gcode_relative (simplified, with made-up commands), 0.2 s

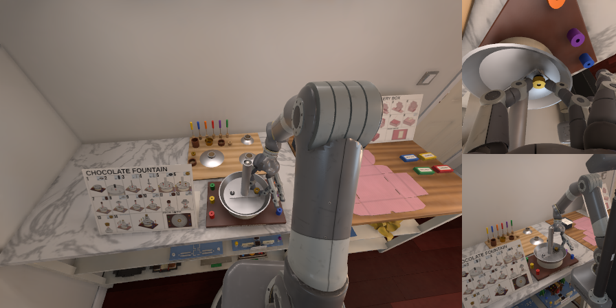R 465 59 114, -32 20 -92, -61 -79 4, 21, tips 0 -23 175, 30 112 167, 0 21 178, -30 112 167. Base. Camera 21 160 781, 70 3 -71, 4 -100 0

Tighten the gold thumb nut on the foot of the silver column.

G91 G1 X0.1 Y0.0 Z-0.3 A0.0 B0.1 C-5.3 S5.7
M100 (index) 0.0 -4.9 3.1
M100 (ring) 0.0 -4.6 2.8
